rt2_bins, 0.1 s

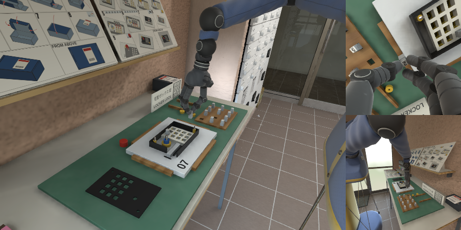R 632 -324 99, 10 9 -99, 55 83 13, 2, tips 0 -13 177, 15 15 178, -15 9 177. Base. Camera 289 493 522, 41 -79 -46, -87 -49 6

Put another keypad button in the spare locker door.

0 132 146 131 128 128 128 255 128 128 128 128 128 128 128 128 128 128 128 128
